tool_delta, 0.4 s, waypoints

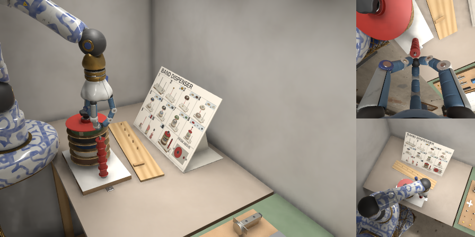R -228 451 822, -1 100 0, 85 0 -53, 13, tips 0 -15 146, 13 8 146, -12 7 146. Base. Camera 676, 2 46 89, 100 -4 0

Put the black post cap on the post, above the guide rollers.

R500500520500500500487t500505498i493495496m507496496 B500500500
